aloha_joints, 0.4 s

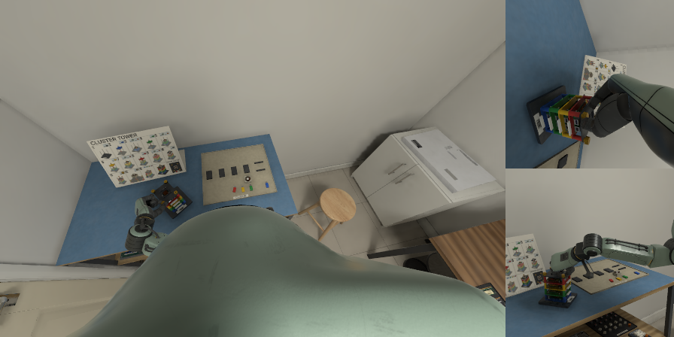R joints -60 3 101 -43 -65 -8, 473 362 157, 60 -40 -69, 56 83 1, 2, tips 20 40 149, 23 70 150, 8 52 83, -13 49 74. Torso joints 826. Base. Camera 97 -15 942, 52 -11 -85, -20 -98 0
[-1.049, 0.047, 1.763, -0.745, -1.142, -0.131, 0.02, 0.020, 0.040, 0.149, 0.023, 0.070, 0.150, 0.008, 0.052, 0.083, -0.013, 0.049, 0.074, 0.826, 0.000, 0.000, 0.000]

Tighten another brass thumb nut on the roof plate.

[-1.097, 0.162, 1.621, -0.880, -1.349, 0.100, 0.00, 0.023, 0.069, 0.138, 0.026, 0.041, 0.137, 0.008, 0.052, 0.077, -0.013, 0.050, 0.069, 0.826, 0.000, 0.000, 0.000]
